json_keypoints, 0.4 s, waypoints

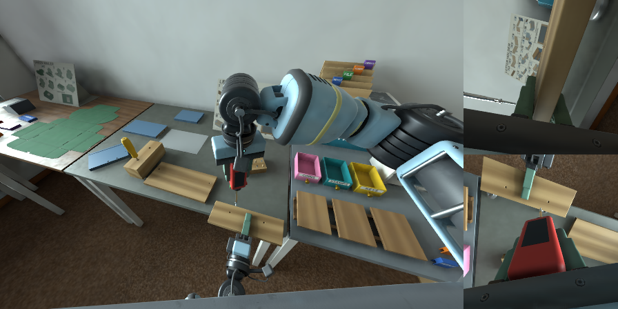R 439 -32 1016, 0 0 -100, -19 98 0, 42. L 404 -72 810, 95 -32 1, 0 -1 -100, 16. Base. Head -3 45. Camera 181 -4 1345, 71 -4 -70, -5 -100 0
{"right": {"points": [439.1, -31.7, 1136.4, 445.3, -62.2, 1016.5, 433.4, -1.6, 1016.3]}, "left": {"points": [289.8, -34.2, 809.6, 403.6, -72.7, 792.5, 403.4, -72.3, 828.4]}, "base": [0.0, 0.0, 0.000], "head": [-0.052, 0.778]}

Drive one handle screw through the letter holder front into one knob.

{"right": {"points": [438.9, -31.8, 1137.3, 444.1, -57.6, 1017.4, 434.2, -6.5, 1017.2]}, "left": {"points": [321.5, -49.6, 797.4, 436.1, -85.4, 788.3, 436.0, -85.1, 808.3]}, "base": [0.1, 0.1, 0.000]}
